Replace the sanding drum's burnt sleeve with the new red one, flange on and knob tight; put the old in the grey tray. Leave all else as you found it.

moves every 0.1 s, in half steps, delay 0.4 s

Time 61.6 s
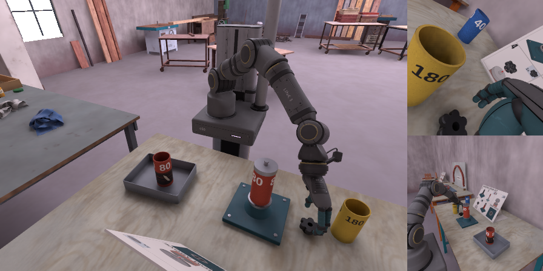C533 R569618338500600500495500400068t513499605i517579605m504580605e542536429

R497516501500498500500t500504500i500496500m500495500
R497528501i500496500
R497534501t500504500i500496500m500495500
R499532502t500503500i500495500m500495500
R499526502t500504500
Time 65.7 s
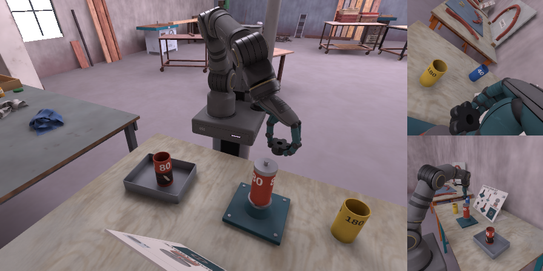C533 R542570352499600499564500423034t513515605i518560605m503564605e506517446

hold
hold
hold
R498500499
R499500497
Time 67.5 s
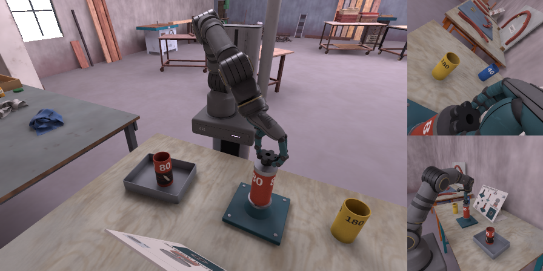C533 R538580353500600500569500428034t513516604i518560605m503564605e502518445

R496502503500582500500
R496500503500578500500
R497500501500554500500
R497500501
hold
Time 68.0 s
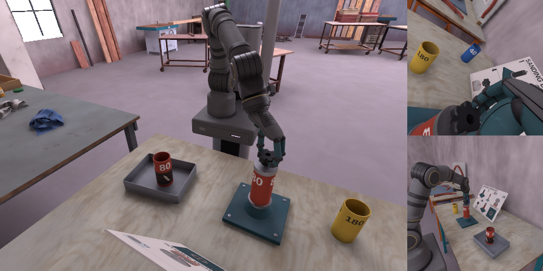C533 R538580353500600500535500406034t512516604i518560605m503564605e511513451

hold
hold
R499498502t501512498i499493499m501494499
R499496502t499500500i500499500m500499500
R500496500t500499500i500501500m500501500
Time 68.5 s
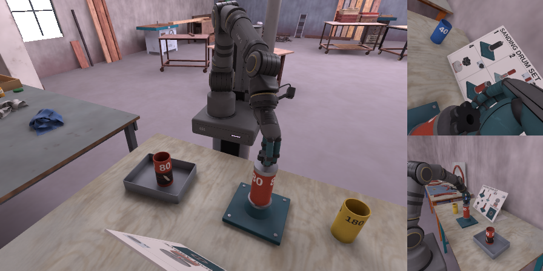C533 R538580353500600500499500400034t512516604i518560605m503564605e518512453

R499498497t500499500i500501500m500501500
R500498496t500499500i500502500m500502500
R502498492t501498500i500503500m500502500
R516498486500498500500t501492500i500509500m500507500
R530498479500496500500t502493500m500505500
R538500467500494500500m500502500
R530500457500492500500t504500500
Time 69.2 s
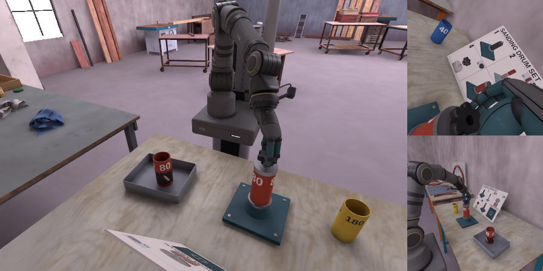C533 R538580353500600500499500400039t511513604i518562605m503567606e518512453

R513500451500492500500t504503500i500501500
R493500450498492499500t503506500
R475500459498492499500t500507500
R461500470498492499500t498507500
R452500488500492500500t496507500
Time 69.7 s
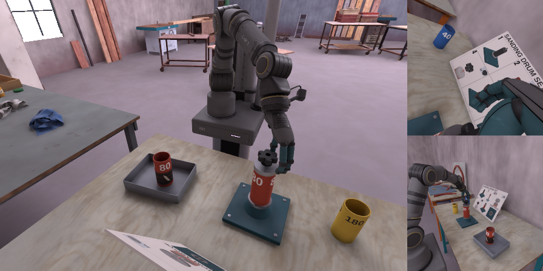C533 R544579348500600501502501400058t512501604i518571605m503572606e519515447

R450500507500492500500t495505500
R456500525500492500500t494502500
R467500540500492500500t494499500
R486502547500492500500t495497500
R503502548500492500500t497494500
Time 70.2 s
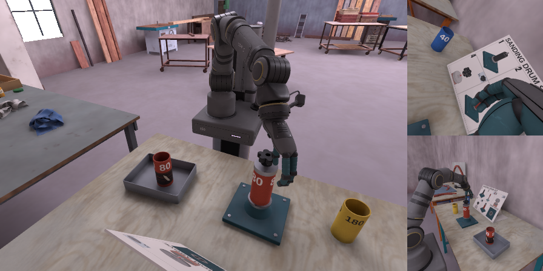C533 R540580339500600500509500400050t517508604i518571605m503571606e516519440

R524500543500492500500t500493501
R538500532501492498500t503492501
R548500515500492500500t505494501
R552500499500492500500t507497500
R545500480500492500500t508501500
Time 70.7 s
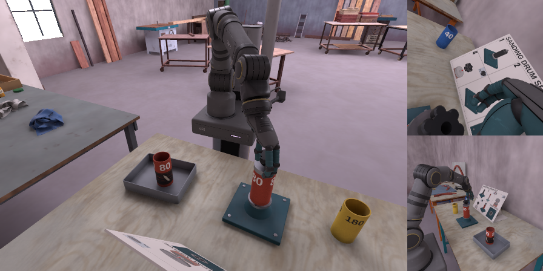C533 R534580346500600500514500401045t509513604i518571605m503571606e513515447

R535498464501494498500t508504500
R517498455501494498500t506507500
R499500453500492500500t503508500
R480500459498492499500t500508500
R465500467498492499500t498507501
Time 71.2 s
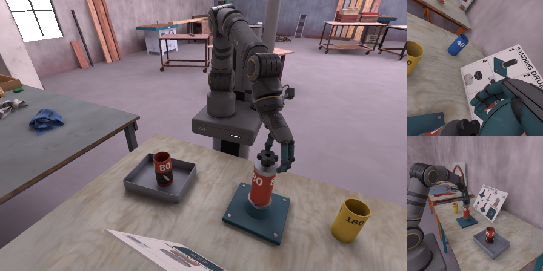C533 R543580350499600500520500402058t509501604i518571605m503571606e515515448

R456500485498492499500t496506501
R450500502500492500500t495504500
R456500521500492500500t494501500
R465500536500492500500t495498500
R484500546500492500500t495496500
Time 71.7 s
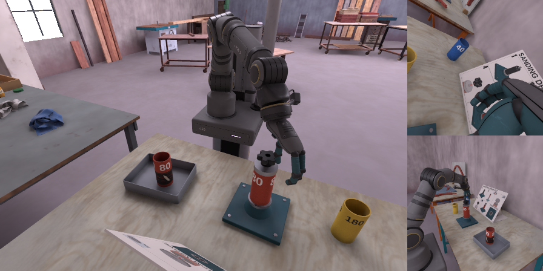C533 R545580341500600500526500403053t518506604i518571605m503571606e514520440

R501500549500492500500t497494500
R522500546500492500500t500492500
R535500537500492500500t504492500
R548500521501492498500t506494500
R552500503501492498500t507497500
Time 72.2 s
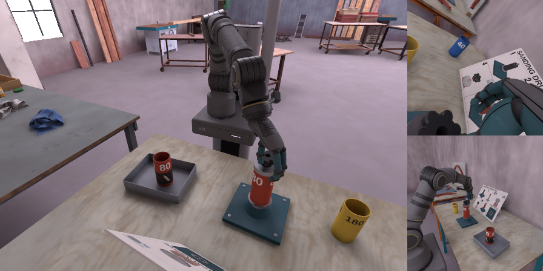C533 R536580343500600500532500405045t512514605i518571605m503571606e509518444

R548500483503492499500t507501500
R538500467500494500500t506504501
R522500455500494500500t504505501e496530454
R503500453500492500500t501507500
R483500456500492500500t499508500
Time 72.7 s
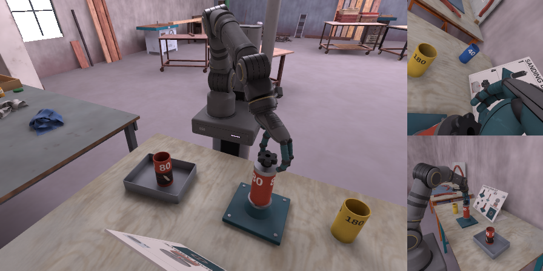C533 R543580351500600500539500408057t509502604i518571605m503571606e511515448

R467500466498492499500t497507500
R456500481498492499500t496505500
R453500497498492499500t494503500
R465500503t493500500
Rt494497500
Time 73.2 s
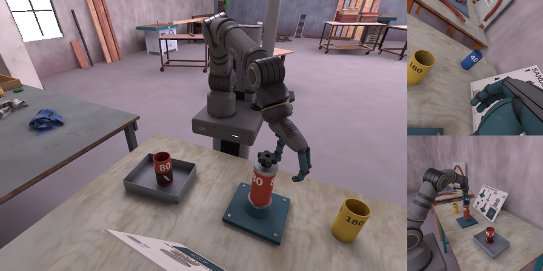C533 R548580344500600501543501410055t518504604i518571605m503571606e510521439

Rt496496500
Rt498495500
Rt499495500
R496498505t500494500
R488500516500496500500
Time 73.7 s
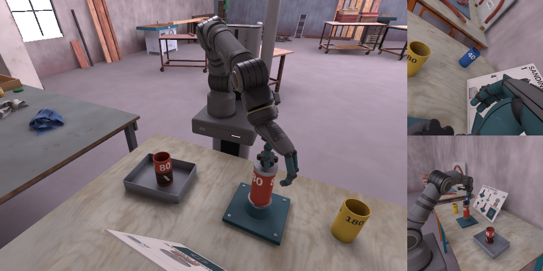C533 R539581341500600500548500412046t512512604i518571605m503571606e506523438

R481500531500494500500t501494500
R484500546500492500500t502494500
R498500550500492500500t503494500
R517498548502492501500t504495500
R531498537502494501500t505496500
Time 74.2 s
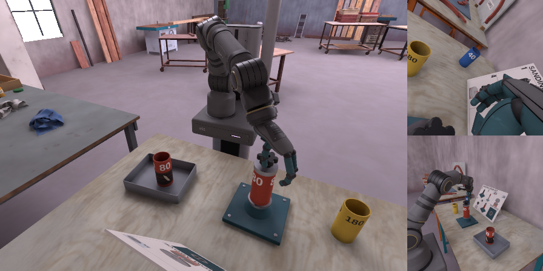C533 R539581341500600500548500413049t510510604i518571605m503571606e505522438

R544498524501494498500
R548500506501492498500t506500500
R546500487500492500500t505502500
R536500471500492500500t504504500
R522500460500494500500t502506500
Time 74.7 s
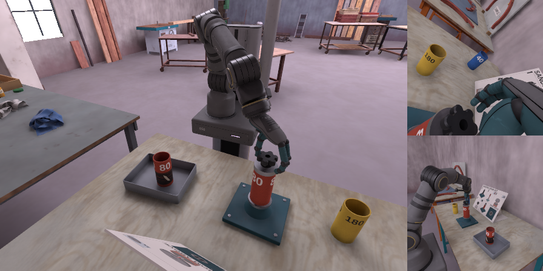C533 R539581350499600500553500415054t509504604i518571605m503571606e504517446

R507500454500492500500t500507500
R485500457500492500500t498507501
R468500465498492499500t497507501
R457500479498492499500t496505500
R452500494498492499500t494502500
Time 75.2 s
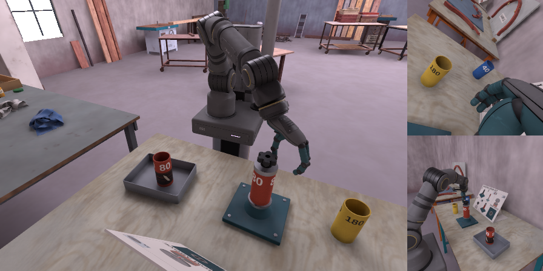C533 R549581348500600500559500419057t517502604i518571605m503571606e507520441

R453500515500492500500t494499500
R458500531500492500500t495496500
R475500543500492500500t496494500
R493500550500492500500t499493500
R514500549500492500500t502492500
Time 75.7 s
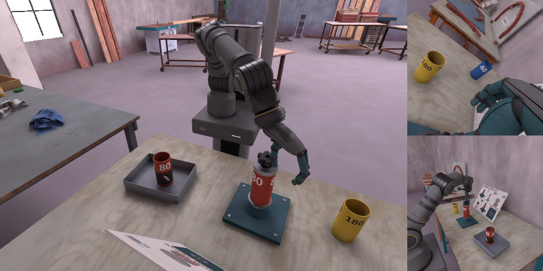C533 R544581341500600500564500423046t516513605i518571605m503571606e504526435

R524500543500494500500t505494500
R508500529t507496500
R487500514503498499500t507499500
R478500505t506501500
R485500499t502503500
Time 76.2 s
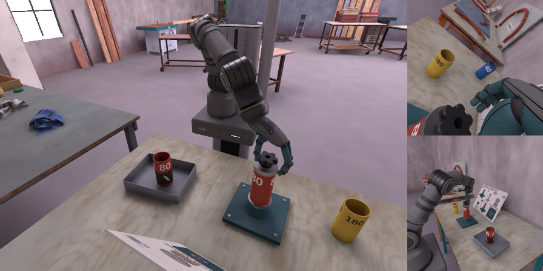C533 R539581350500600499568500427051t506508604i518571605m503571606e500521442

Rt500503500
hold
Rt499501500
Rt499504500i500497500m500497500
Rt499506500i500495500m500495500
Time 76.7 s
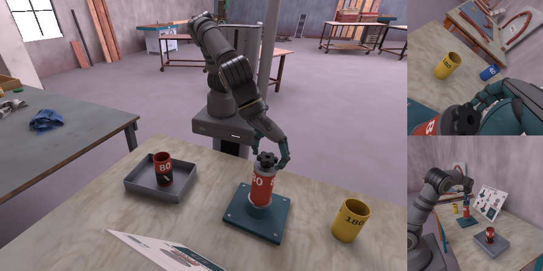C533 R539581353500600500570500428054t514504604i518571605m503571606e499520444

Rt500506500i500495500m500495500
Rt500505500i500495500m500495499
Rt500504500i500495500m500494499
Rt500504500i500495500m500499500
Rt500504500i500497500m501498500
Rt501516497i500491498m501495498
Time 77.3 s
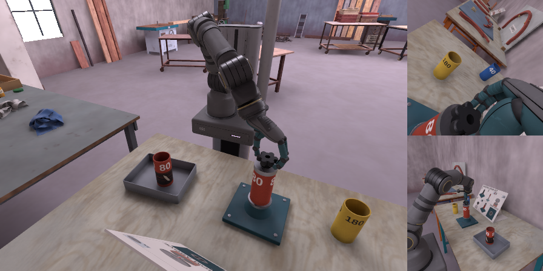C533 R538581353500600500570500428043t513511604i518567605m503567606e499520444

Rt502526493i499484496m500490497
Rt502528492i499482495m500489497
R499498502498504499500t502529491i500481495m500487497
R499498502500528500500
R499498502500556500500t501521495i500487497m500490498
R499500502500576500500t501520496i499488498
R496500503500580500500t503523494i499487497m500489497
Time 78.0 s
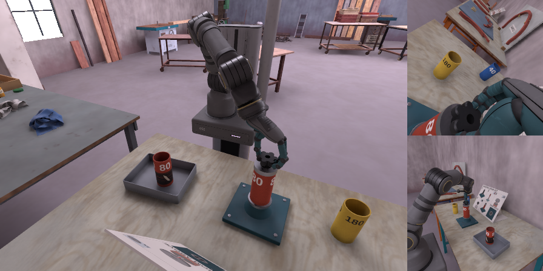C533 R538581353500600500570500428035t514516604i517561605m503565605e499520444

R497498501500568500500t504526493i500485496m500488497
R497498501500552500500t505529491i500483495m500487496
R497498501497542501500
R497498501497538501500t507529491
R497498501499538502500
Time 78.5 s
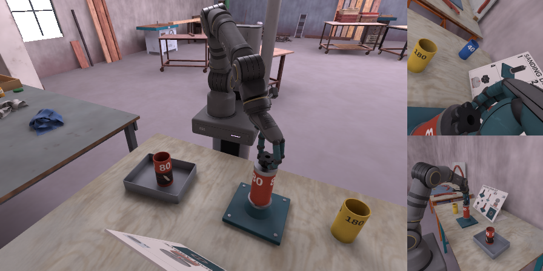C533 R538581353500600501536501407035t511516604i517561605m503565605e509514450

R497498501500538500500
R497498501500538500500
R497498501500538500500t510528491
R497498501500538500500t511530490i498481494m501485496
R497498501500538500500
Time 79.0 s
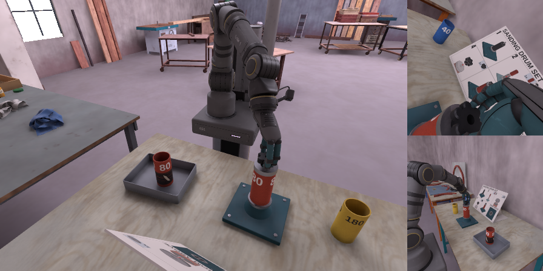C533 R538581353500600500501500400033t509517604i519560605m503565605e516512453

R497498501500538500500t513531490
R497498501500538500500
R497498501500530500500t516532489i496480494m501486497
R497498501500522500500
R497498501500518500500t518532488i495479493m501486496
